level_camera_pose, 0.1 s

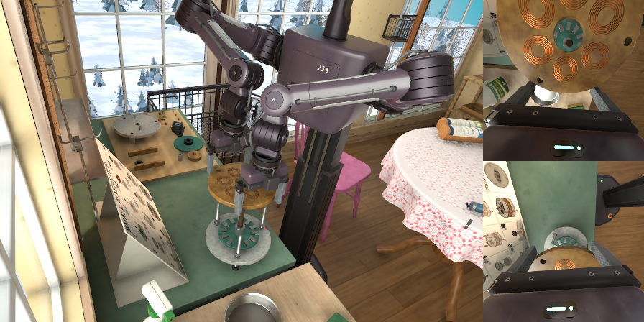R 26 587 808, -1 100 3, 89 -1 46, 110. L 109 585 649, 1 100 -3, 88 0 47, 110. Base. Camera 836, 6 57 82, 99 -11 0
R507647452499600503589499546110 L527646412501600497588500547110 B500500500

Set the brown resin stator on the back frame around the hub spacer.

R508646449500600500589500546109 L526646415500600500589500546110
